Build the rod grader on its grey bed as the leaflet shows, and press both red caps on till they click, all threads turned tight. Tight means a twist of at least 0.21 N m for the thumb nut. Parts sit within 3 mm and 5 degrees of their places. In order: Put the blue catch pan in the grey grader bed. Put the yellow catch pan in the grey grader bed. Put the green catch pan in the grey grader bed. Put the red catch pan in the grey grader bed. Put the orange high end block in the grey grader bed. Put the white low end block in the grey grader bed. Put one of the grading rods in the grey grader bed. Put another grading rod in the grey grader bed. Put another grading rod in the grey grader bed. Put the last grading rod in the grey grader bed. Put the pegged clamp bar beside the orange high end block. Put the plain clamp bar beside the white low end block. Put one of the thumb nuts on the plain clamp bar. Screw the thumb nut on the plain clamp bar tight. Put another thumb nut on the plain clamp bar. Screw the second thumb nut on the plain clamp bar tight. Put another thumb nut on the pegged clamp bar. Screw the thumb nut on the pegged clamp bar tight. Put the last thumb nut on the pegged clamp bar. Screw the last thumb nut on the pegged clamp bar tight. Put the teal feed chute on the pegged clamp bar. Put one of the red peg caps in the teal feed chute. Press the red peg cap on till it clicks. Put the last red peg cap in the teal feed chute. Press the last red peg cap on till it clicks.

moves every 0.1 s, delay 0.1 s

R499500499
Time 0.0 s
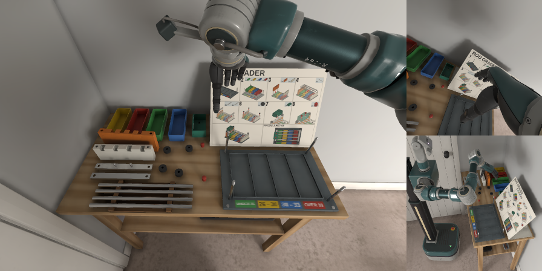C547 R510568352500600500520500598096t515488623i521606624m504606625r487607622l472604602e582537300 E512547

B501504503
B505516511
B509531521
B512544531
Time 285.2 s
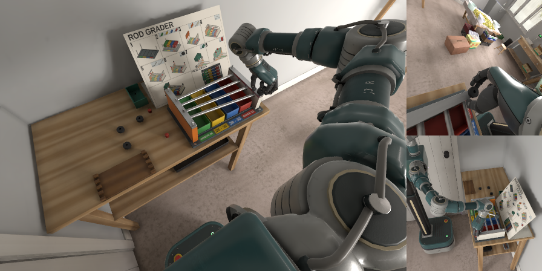C559 R556632387500600501600500495034t515522624i524571625m506572625r490540565l479539560e582555329 E468559

R499499497500445500500
R499499497500445500500
R500499497500445500500
R501499498501447500500t500503500i500498500m500497500
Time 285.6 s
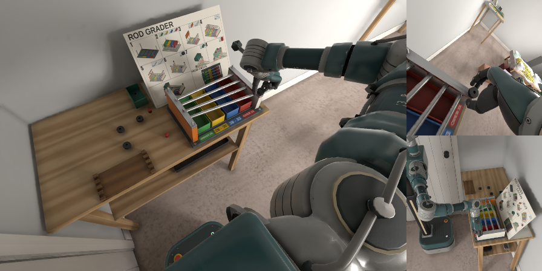C559 R556632386500600500571500570034t515522624i524571625m506571625r490541566l479539560e597556315 E468559

R501499498501459500500t500508500i500492500m500492500
R501499499501472501500t500503500i500496500m500498500
R500500500500486501500t500506499m500498499r500500499l500500499
R500500499500496500500t501511497i499498499m500496498r500500497l500500497
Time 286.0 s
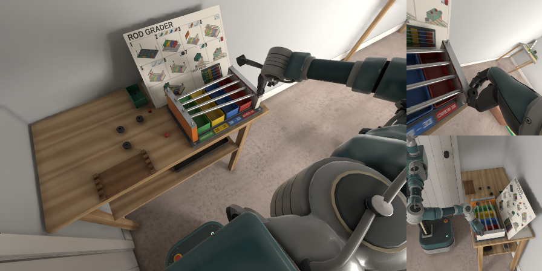C559 R556632387500600501534499594025t516527625i524566625m506567625r490541566l479539560e603557307 E468559

Rt501518494i499494498m500492497
Rr500500497
R500499499500504501500t501517495i499493499m499490497r500500497l501501497
R500499500500523501500
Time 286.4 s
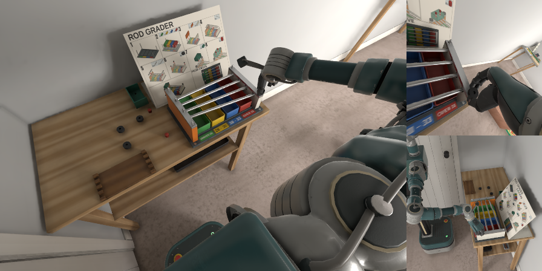C559 R556632386500600501533499594020t516530623i523564624m506567625r490540562l479539557e604557306 E468559

R500499500500543500500i499494498r500500497
R499499500500552499500t501517495r500500497l500500498e470496539
R499499500500553500500l500500498
R499499499500554500500
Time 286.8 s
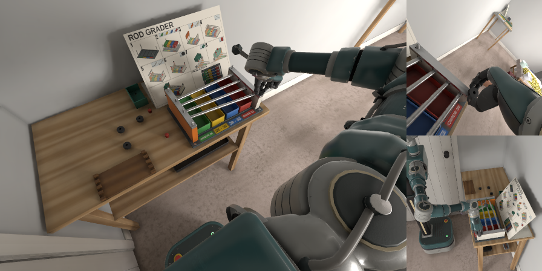C559 R556633387500600501581500558020t516530624i523564624m505567625r490540559l479540554e596557316 E468559

R499499499499554500500m500489496r499501498l500501498e464500532
R499499499499554500500
R499499499500554500500
R499499499500554500500t500516495i499493498r500502499l500501499
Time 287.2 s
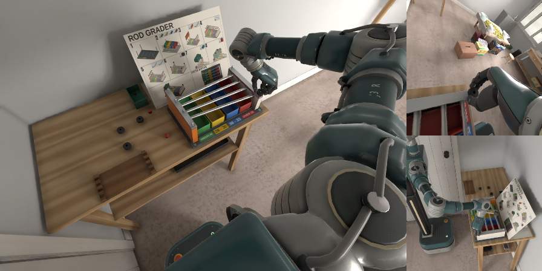C559 R556633387500600501598500482020t516531624i523564624m506567625r490541557l478541552e582557329 E468559

R499500499499553501500
R498500500500553501500e477506512
R498499500500554501500
R498499500500554501500
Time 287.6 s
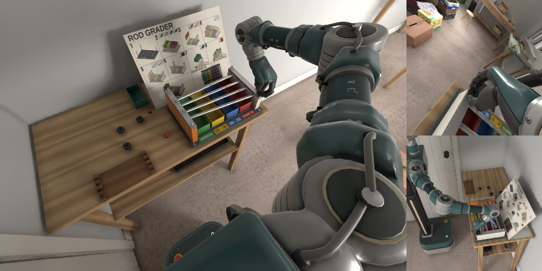C559 R557633387501600501556500417020t516531624i523564624m506567625r490543556l478542551e572560335 E468559

R498500499501554501500
R498500499501554501500
R498499500501554501500
R498500500501554501500
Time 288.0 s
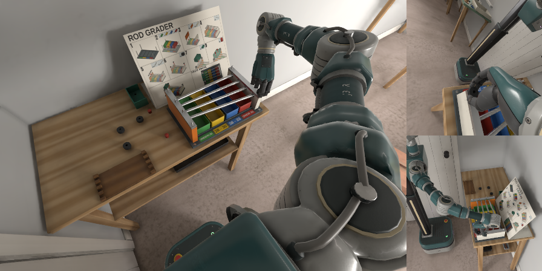C559 R557633386501600499470500405020t517532624i523565625m506568625r490543556l478542551e572564335 E468559

R498500500501554501500t498514495
R498499500502554501500
R498499500502550501500t498511497i499493499m500491497
Rt499504499i500498499m500497499
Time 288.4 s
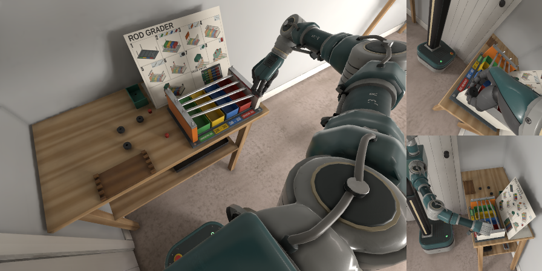C559 R557633386501600499412501453020t517531624i523565625m506567625r490543556l478542551e587562325 E468559

R498499502501500501500t501500500i500501500m500501500
R497500503501473501500t501500500i500502500m500502500
R497500503501454501500t499499500i500502500m500502500e461507528
R497499502501446500500t498498500i500502500m500503500
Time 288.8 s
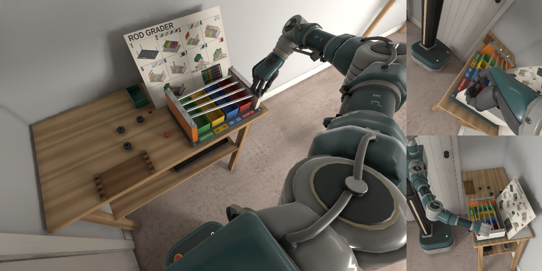C559 R557633386500600500423500436024t520529624i524567625m506569625r490543556l478542551e585563326 E468559

R497498501501444500500t498497500i500503500m500503500
R499498499500444500500m500501500
R500499499500444499500
R499499499500444499500i499498499e491491504
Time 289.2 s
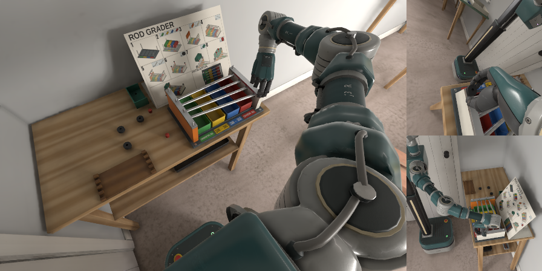C559 R557633387500600501495500400030t517526624i524572625m506571625r490543556l478542551e571563335 E468559

R499499498500443500500
R499498498500444500500
R499499499500445499500i500497500
R498499499501445499500
